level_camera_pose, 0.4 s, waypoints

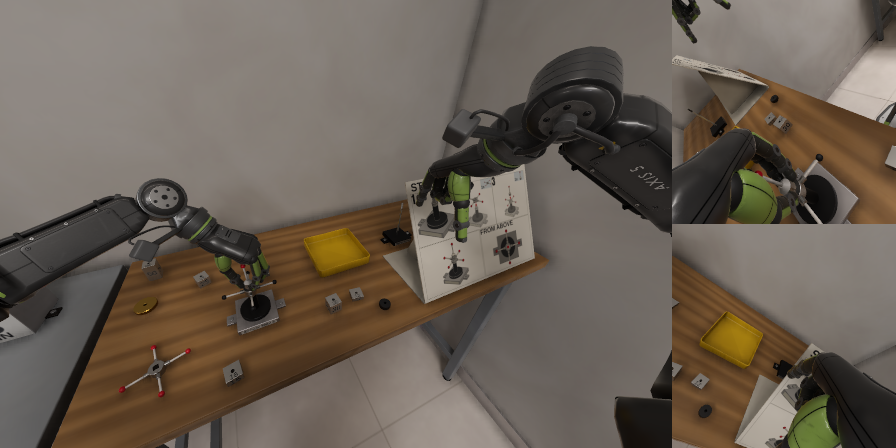R 184 218 349, 0 100 0, -27 0 96, 72, tips 15 -12 123, 15 105 124, 6 44 74, -10 41 67, -22 39 59. L -189 379 336, 0 100 0, -100 0 -8, 9, tips 15 -34 124, 23 -58 125, 6 -59 125, -10 -40 59, -21 -40 53. Base. Camera 1342, 0 56 83, 100 0 0
R546555337500600500473500596072t500500500i500500500m500500500r500500500l500500500 L453595334500600500400500492009t500500500i500500500m500500500r500500500l500500500 B500500500

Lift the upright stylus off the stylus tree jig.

L453594334500600500406500466000t502485495i499507498m500508497r500499497l500499498
